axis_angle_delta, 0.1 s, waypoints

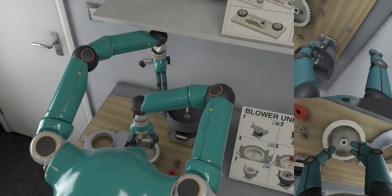R 329 61 92, 0 1 -100, -33 94 1, 36, tips 0 -27 146, 12 26 147, -12 26 147. L 571 75 225, 1 -1 -100, 89 46 0, 126, tips 0 77 145, 12 -76 145, -12 -76 146. Base. Camera -441 -353 1207, 64 32 -70, 39 -92 -6

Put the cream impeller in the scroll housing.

right position: 0.0 -0.1 0.0; rotation: -0.59 -0.58 0.56 0.6; gripper: 3.5; thumb: 0.0 0.0 0.0; index: 0.0 0.0 0.0; middle: 0.0 0.0 0.0
left position: 0.9 2.0 -0.8; rotation: 0.12 0.01 0.99 4.0; thumb: 0.0 -0.1 0.0; index: 0.0 0.2 0.1; middle: 0.0 0.1 0.0
base: 0.0 0.0 0.0
